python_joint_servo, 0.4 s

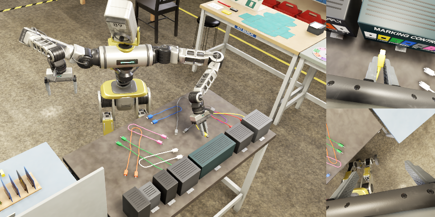R joints -2 119 25 114 125 -97 33, 321 -338 338, 0 0 -100, 0 -100 0, 110. L joints 94 76 -113 118 50 -66 82, 444 384 81, 44 24 -87, 47 -88 -1, 15. Torso joints 446. Base. Camera 1575 -191 1289, -73 21 -65, 21 97 8
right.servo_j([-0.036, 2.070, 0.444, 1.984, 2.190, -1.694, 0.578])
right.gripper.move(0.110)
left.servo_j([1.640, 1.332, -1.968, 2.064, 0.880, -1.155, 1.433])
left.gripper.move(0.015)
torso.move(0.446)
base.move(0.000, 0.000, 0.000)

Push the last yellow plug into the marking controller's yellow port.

left.servo_j([1.591, 1.283, -1.976, 1.972, 0.864, -1.092, 1.451])
left.gripper.move(0.000)
